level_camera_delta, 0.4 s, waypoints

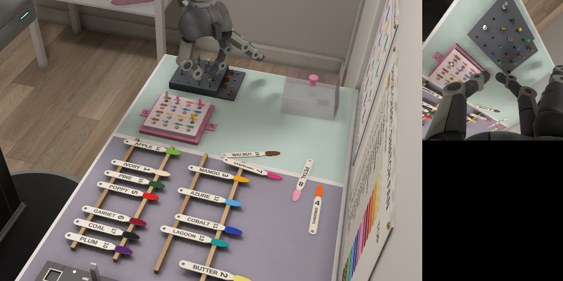R 7 653 940, 7 100 4, 87 -8 48, 11, tips 0 -18 176, 30 122 159, 0 16 179, -30 122 159. Base. Camera 739, 2 68 73, 100 -3 0

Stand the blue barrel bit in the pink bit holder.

R521508571500501500501t500500500i500503498m500500500r500503498 B500500500
